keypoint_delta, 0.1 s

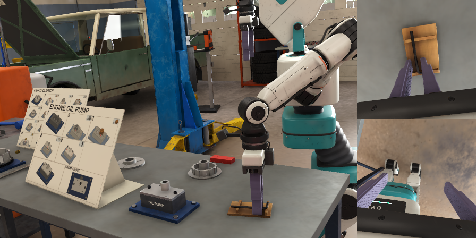R 289 152 1645, 0 100 0, 32 0 95, 128. L 161 474 902, 0 100 0, 31 0 95, 20. Base. Camera 493, -2 24 97, 100 10 0

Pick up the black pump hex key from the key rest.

L500500500494500481506500519 B500500500
